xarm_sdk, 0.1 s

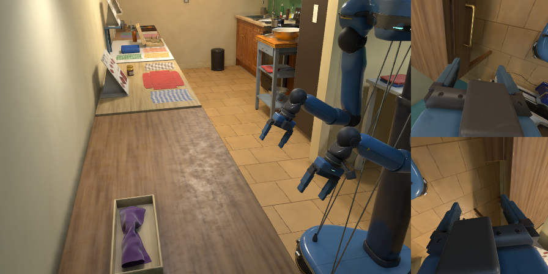R 418 -191 871, 47 0 -88, 88 -1 47, 94. L 423 200 856, 47 -1 -88, -88 0 -47, 86. Base. Camera 973 1110 1540, -17 -89 -42, -98 20 -2
right.set_servo_cartesian([418.3, -190.6, 870.9, 151.8, 0.0, 89.6])
right.set_gripper_position(850)
left.set_servo_cartesian([423.3, 199.9, 856.3, -151.8, -0.5, -90.1])
left.set_gripper_position(774)
base.move(0.0, 0.0, 0.0)

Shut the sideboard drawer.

right.set_servo_cartesian([418.2, -190.6, 871.0, 151.8, 0.0, 89.6])
left.set_servo_cartesian([419.3, 201.3, 860.1, -151.9, -0.5, -90.1])
left.set_gripper_position(850)
